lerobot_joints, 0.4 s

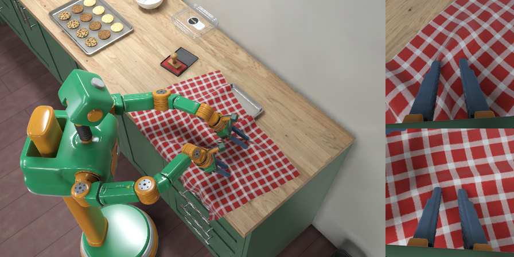R joints 101 4 -97 60 -101 63 45, 546 17 926, 55 16 -82, 28 -96 -1, 24. L joints 82 22 -61 61 -131 68 28, 615 137 946, 71 -7 -70, -11 -99 -1, 28. Torso joints 713. Camera 519 -808 2439, -6 55 -83, 100 8 -2
{"right_j1.pos": 100.7, "right_j2.pos": 3.9, "right_j3.pos": -97.0, "right_j4.pos": 60.0, "right_j5.pos": -101.4, "right_j6.pos": 63.4, "right_j7.pos": 45.1, "right_grip.pos": 30, "left_j1.pos": 81.7, "left_j2.pos": 21.7, "left_j3.pos": -60.7, "left_j4.pos": 61.0, "left_j5.pos": -131.4, "left_j6.pos": 68.0, "left_j7.pos": 28.2, "left_grip.pos": 35, "t1.pos": 712.7}

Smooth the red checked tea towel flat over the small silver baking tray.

{"right_j1.pos": 100.4, "right_j2.pos": 3.7, "right_j3.pos": -97.0, "right_j4.pos": 59.5, "right_j5.pos": -101.4, "right_j6.pos": 63.1, "right_j7.pos": 44.8, "right_grip.pos": 30, "left_j1.pos": 79.8, "left_j2.pos": 23.8, "left_j3.pos": -60.3, "left_j4.pos": 55.8, "left_j5.pos": -134.2, "left_j6.pos": 59.1, "left_j7.pos": 26.8, "left_grip.pos": 35, "t1.pos": 712.6}
